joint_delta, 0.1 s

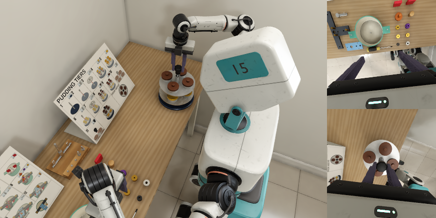R joints 132 67 -111 109 -70 102 -59, 391 -344 218, 0 0 -100, -99 -16 0, 36. L joints 130 75 -97 110 112 -115 40, 346 379 261, 0 0 -100, 0 -100 0, 128. Torso joints 299. Base. Camera 110 541 1123, 22 -55 -80, -92 -38 1

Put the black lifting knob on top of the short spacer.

R495502499506496494503490 B500500500
